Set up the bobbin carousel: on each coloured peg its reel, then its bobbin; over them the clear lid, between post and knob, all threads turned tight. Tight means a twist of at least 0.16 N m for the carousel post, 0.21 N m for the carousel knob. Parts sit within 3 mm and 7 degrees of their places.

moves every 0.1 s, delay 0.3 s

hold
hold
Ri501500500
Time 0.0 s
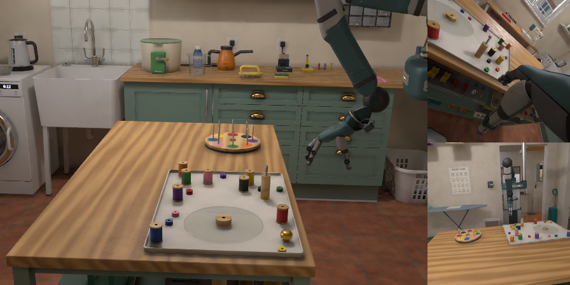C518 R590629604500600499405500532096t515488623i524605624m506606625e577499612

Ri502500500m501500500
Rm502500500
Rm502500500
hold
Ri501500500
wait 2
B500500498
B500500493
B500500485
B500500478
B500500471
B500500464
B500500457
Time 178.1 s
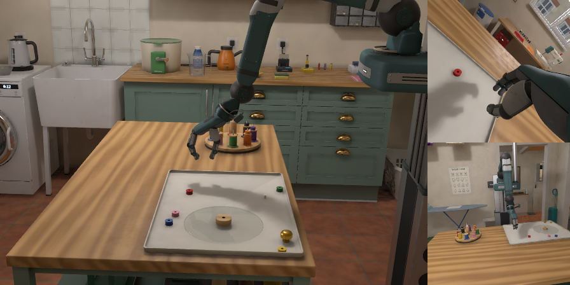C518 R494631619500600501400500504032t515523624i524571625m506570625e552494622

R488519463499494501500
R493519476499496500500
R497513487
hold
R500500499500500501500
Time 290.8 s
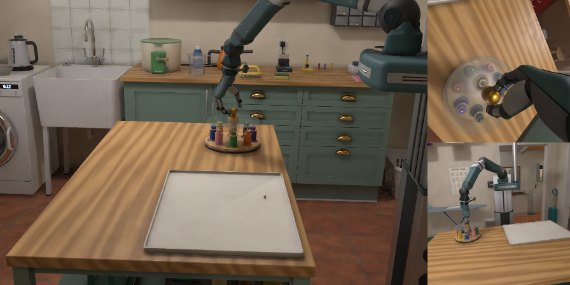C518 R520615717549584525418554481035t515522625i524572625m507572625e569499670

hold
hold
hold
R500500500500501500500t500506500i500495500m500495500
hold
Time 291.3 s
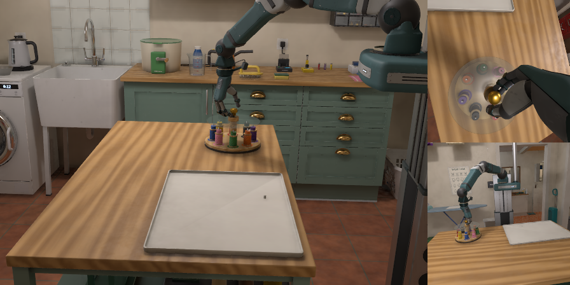C518 R520616717550580533433560456035t515522625i524572625m507572625e567506670

R500500501500501500500t500506500i500495500m500495500
R500500501500502500500t500505500i500495500m500495500
R500500501500505500500t500504499i499498499m500498499
R500500501500507500500t501516495i498492498m499492497
R500501501500512500500t503528489i498486495m499487494
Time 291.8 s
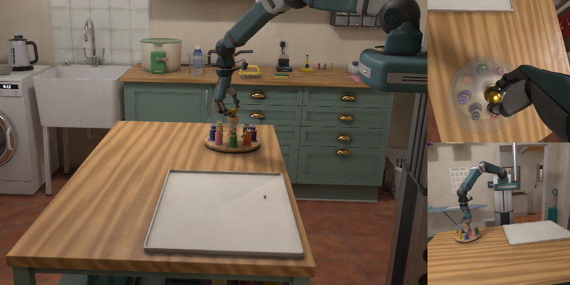C518 R520616717551580532433560457025t515527625i524568626m507568626e567506670

R500501502500519500500t504531487i498484495m499485493
R499501503500534500500t504529488i498484495m499484494
R499501504500547500500t504530488m499483493
R500501505500553500500t505530487i497484495
R502501506500555500500t505529488i498485495m500485493
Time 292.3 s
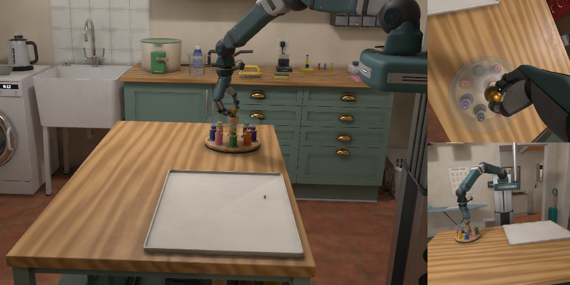C518 R520616717557580518424560476020t515531624i524566625m506567625e568508671

R503501505501556501500t504526490i498487496m500486494
R504501504501555501500t503524491m500487495
R504501503500555500500t503523492i498488497
R505501502500554500500t503521493i498489497m499488496
R505501501500554500500m500489496
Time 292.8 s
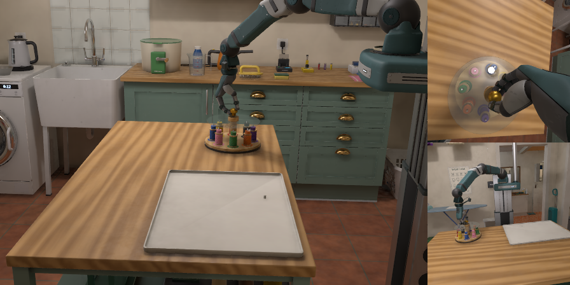C518 R520616718547580462438560550020t515530624i524565625m506566625e571510674

R505501500500553500500t503520493i498490497
R506501499500553500500t503519494m500491496
R505500498501552500500t502518494i499491497
R504500497501551500500t502519494
R504500496500551500500i499490497
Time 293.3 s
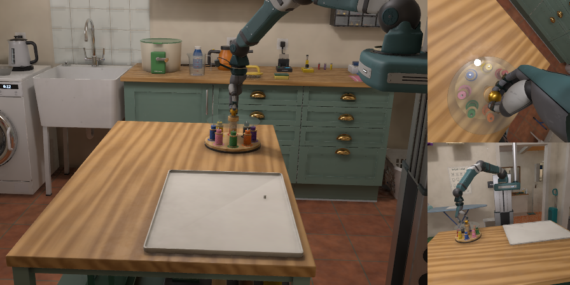C518 R521616718494580440509560579021t515530624i524565625m507566625e574503676

R503500496500550500500t503521493i498489497m499489496
R502500495500550500500t503522492
R501500495500550500500i498488496
R501500495500549500500
R500500495499548500500t503522492m500488495
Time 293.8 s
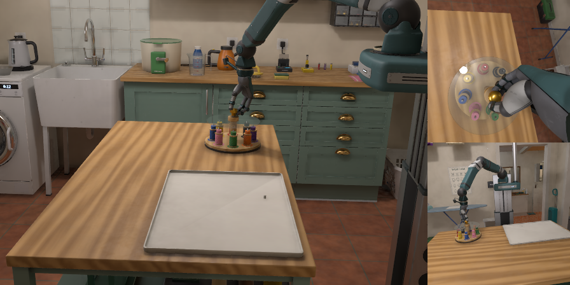C518 R521616717447580471569560539021t515530624i524566625m506566625e575495674

R499500495499546500500t503523492
R499500496499536500500
R499500498499523499500
R499500499499511499500t502520493i498489497m500490496
R500500499500504500500t502515496i498492498m500492498
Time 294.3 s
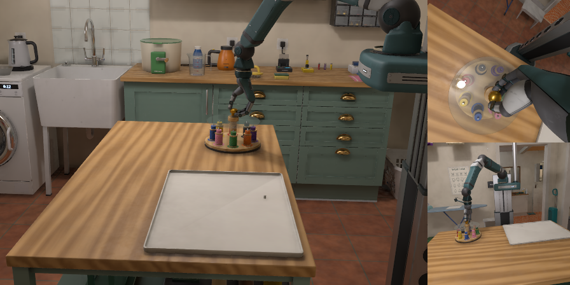C518 R521616717443579521574561473020t515530624i524565625m506566625e573492670

hold
R500500500
Rt501511497i499494498m500494498
R500499500500497499500t500504499i500498499m500498499
R500498501500494500500t500499500i500501500m500501500
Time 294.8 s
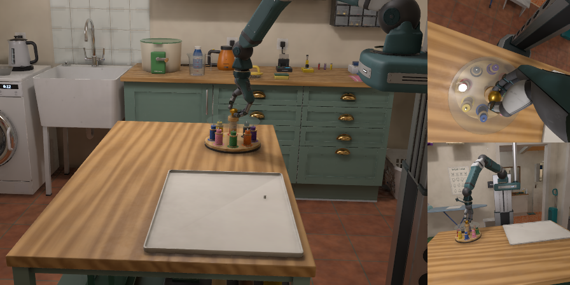C518 R521616717447579530569561461021t515530624i524566625m506565625e572492670

R500497501500490500500t500497500i500503500m500503500
R501497501500484500500t500495500i500504500m500505500
R501497503500471500500t500493500i500505500m500505499
R501498505500458500500m500505499
R501499505500451500500m500502499
